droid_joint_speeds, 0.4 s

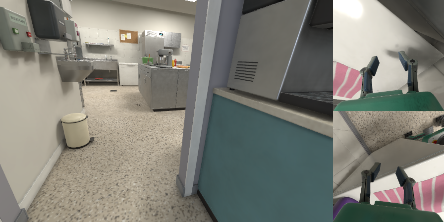R joints 146 -13 -5 97 17 -51 -60, 527 -243 900, 0 0 -100, -79 61 0, 41. L joints 126 25 37 68 -45 -67 -24, 654 323 917, 11 -4 -99, 70 71 5, 51. Torso joints 179. Base. Camera -1717 4615 1046, -30 -89 -34, -95 30 5

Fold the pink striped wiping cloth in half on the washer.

[-0.24, 0.03, 0.23, -0.46, -0.27, -0.16, -0.04, 0.65, -0.16, -0.24, 0.17, -0.14, 0.00, -0.10, -0.47, 0.62, 0.003, 0.000, 0.000, 0.000]
